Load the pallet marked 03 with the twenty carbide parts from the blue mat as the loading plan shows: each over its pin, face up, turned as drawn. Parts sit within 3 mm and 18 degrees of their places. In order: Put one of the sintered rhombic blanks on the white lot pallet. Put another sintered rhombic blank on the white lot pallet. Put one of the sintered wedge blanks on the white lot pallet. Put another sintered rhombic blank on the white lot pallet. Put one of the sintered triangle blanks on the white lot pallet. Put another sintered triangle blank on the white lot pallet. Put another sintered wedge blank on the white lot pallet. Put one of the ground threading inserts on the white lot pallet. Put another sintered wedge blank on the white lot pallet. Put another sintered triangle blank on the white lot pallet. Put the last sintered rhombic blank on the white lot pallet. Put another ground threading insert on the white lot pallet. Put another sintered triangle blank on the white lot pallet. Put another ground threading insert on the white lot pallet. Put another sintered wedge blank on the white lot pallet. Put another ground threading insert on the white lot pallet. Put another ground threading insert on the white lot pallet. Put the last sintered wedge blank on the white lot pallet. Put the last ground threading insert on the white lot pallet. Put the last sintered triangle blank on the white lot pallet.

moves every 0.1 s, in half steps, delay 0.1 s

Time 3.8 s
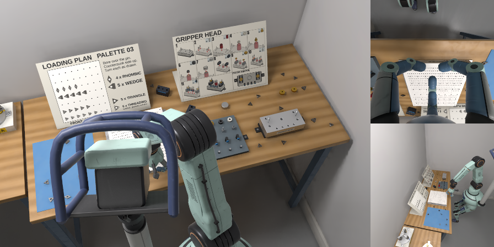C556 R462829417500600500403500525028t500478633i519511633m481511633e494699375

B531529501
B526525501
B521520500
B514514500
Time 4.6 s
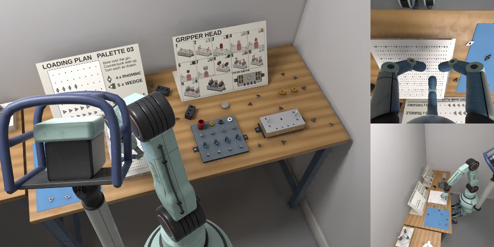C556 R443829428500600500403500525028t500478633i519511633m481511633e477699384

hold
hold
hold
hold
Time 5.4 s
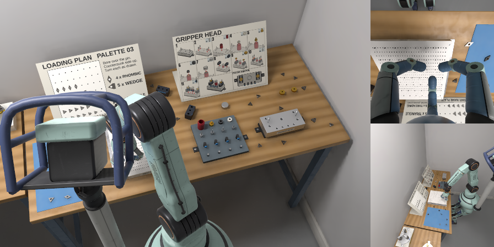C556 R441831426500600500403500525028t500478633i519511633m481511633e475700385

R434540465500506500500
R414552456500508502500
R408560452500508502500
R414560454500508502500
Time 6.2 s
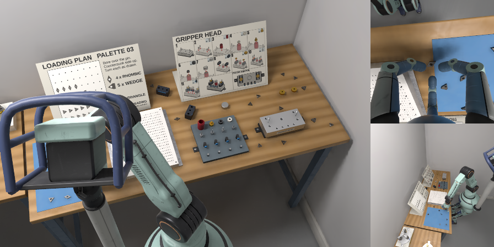C556 R414850412501600500406501534028t500478633i519511633m481511633e452712391

R500510500
R500506500
hold
R500500500
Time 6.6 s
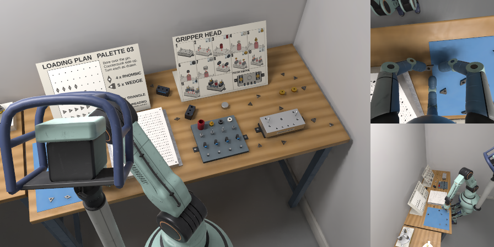C556 R414853412500600500406500534028t500478633i519511633m481511633e450714392

hold
hold
R504508504500492500500t500505500i496497500m504497500
R506516508500484500500
R504516506500488500500t500505500i496497500m504497500
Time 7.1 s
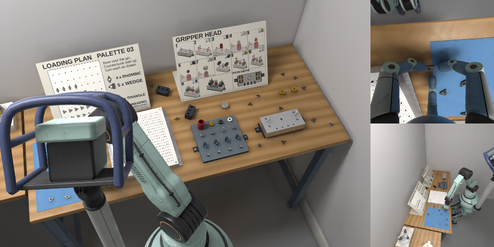C556 R414854412500600500404500528021t500481633i516509633m484509633e450715394

R502510502t500504500i496498500m504498500
R500506500t500500499i498499499m502499499
Rt500501498i496498497m504498497
Rt500501498
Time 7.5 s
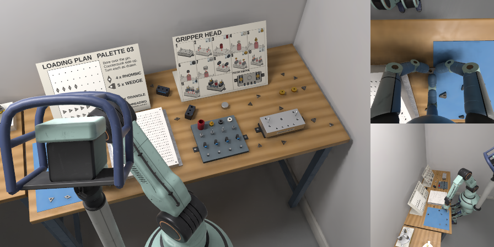C556 R414856413500600500404500526016t500484632i514508632m487508632e449716394

Rt500503499i496497498m504498498
hold
hold
R496500498m502498499
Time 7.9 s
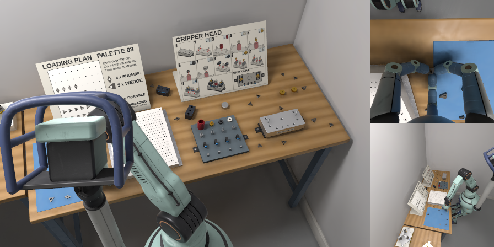C556 R414856413500600500404500526011t500485631i511507631m489507631e449716394

R492498498
R480500495i499499500
R470500493i500500501m500499500
R466502492
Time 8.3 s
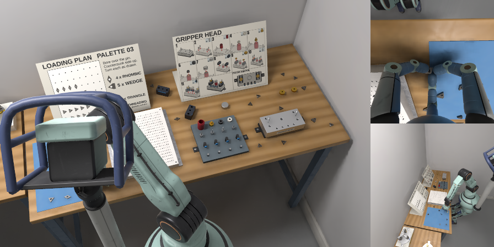C556 R411855412500600500404500526011t500483632i510506631m490506631e447716393

R468504493t500503499m500499500
R482502495
hold
hold
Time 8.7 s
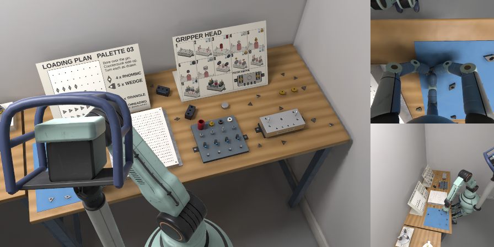C556 R407855411500600500404500526012t500485632i510506631m488507632e445717393

Rt500501500
Rm500499500
R498500500t500499500i501501500m499501500
Rt500496500i503502500m497502500
Rt500494500i505503500m495503500
Rt500494501i508504501m493503501
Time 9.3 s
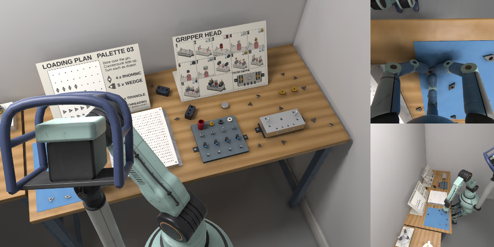C556 R407855411500600500404500526016t500482632i512507631m487509632e445717393

hold
Ri505502501
Rm498501500
Rt500499500
hold
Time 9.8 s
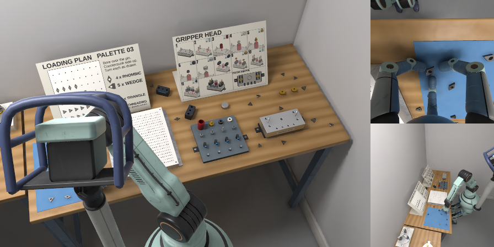C556 R407855411500600500404500526029t500477632i519511633m480511632e445717393

R502498500
R502496500
R500490500
R498484500
R498482500
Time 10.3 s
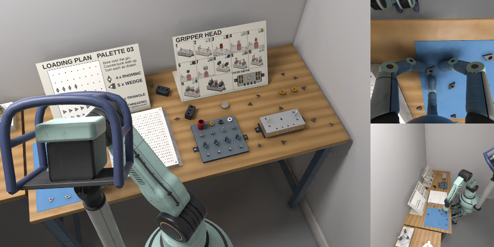C556 R407854411500600500404500526030t500477632i520511633m480512633e446717392

R500486500
R500496500
R500504500
R500506500
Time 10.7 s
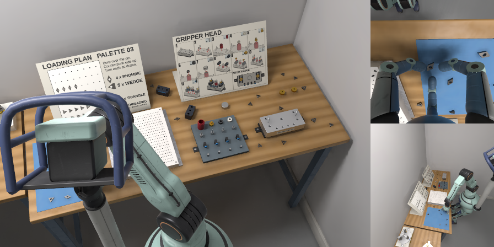C556 R407852411500600500404500526030t500477632i520511633m480512633e447715391

R500504500
hold
hold
R500492500
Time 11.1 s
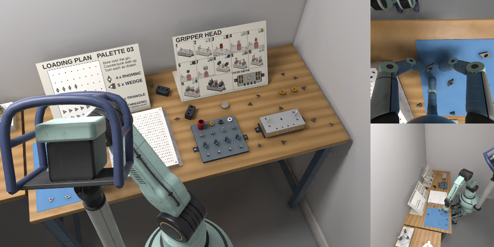C556 R407852411500600500404500526030t500477632i520511633m480512633e447715391

R500484500500504500500
R502484502500520500500
R502490504500538500500
R504496508500558500500
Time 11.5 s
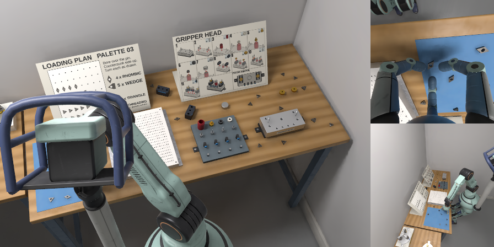C556 R407850411500600500407500536030t500477632i520511633m480512633e448714391

R506500510500572500500
R506506508500562500500
R504510504500540500500
R502512502500520500500
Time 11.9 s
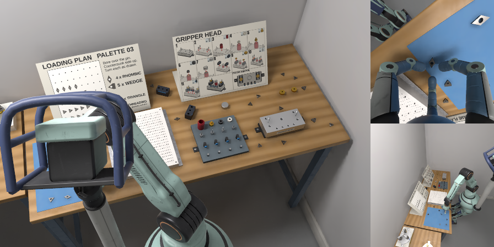C556 R408851413500600500434500575030t500477632i520511633m480512633e449714392

R500512500
R500510500
R500506500
hold
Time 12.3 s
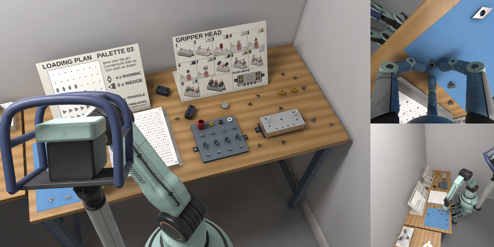C556 R408853413500600500437500577030t500477632i520511633m480512633e448715392

hold
Rt500501500i499500500m501499500
R500506498500502500500t500503499i497498498m503498498
R500510498500504500500t500503500i497499500m503498500
R500512498t500502500i498499499m502499499
R500510500t500501501i499500501m501500501
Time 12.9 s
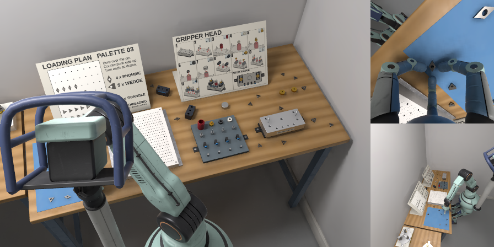C556 R408854412500600500438500578025t500479632i518510632m482510632e447716393

R500510500t500501500i499499500m501499500
R500510500i500500501m500500501
R500500500
Rt500500501
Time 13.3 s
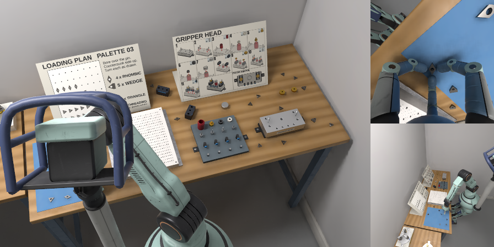C556 R408855412500600500438500578023t500481632i517510632m483510632e446717393

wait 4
R500502500t500502500i498499500m502499500
R500504500t500505500i496497500m504498500
hold
Rt500504500i496498500m504498500
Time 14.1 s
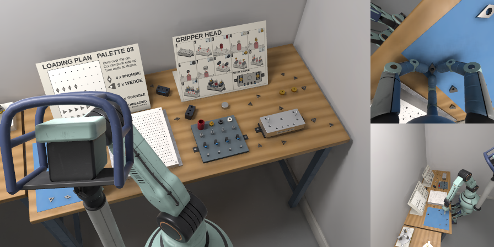C556 R408855412500600500438500578018t500484632i515509632m485509632e446717393

R500504500t500504500i496498500m504498500
Rt500499500i500500501m504498500
Rt500500499i498499499m502499499
Rt500502498i495497497m504498497
Ri495498497
Rt500503499
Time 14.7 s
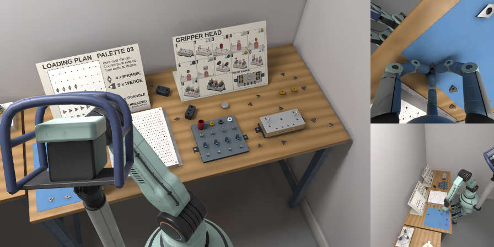C556 R408856412500600500438500578013t500486632i513507632m488507632e446717393

Ri496498498
R502500500
R500498500
R500498500
R500496500
R500490500t500503498i495497497m504497498
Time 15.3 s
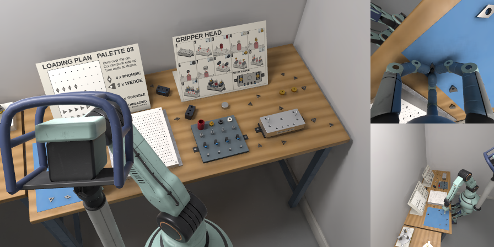C556 R408855412500600500438500578012t500486632i512507632m488507632e446717393

R502482504i495496496m505497497
R507476520500492500500t500504498
R514472543500482500500
R523470573500472500500
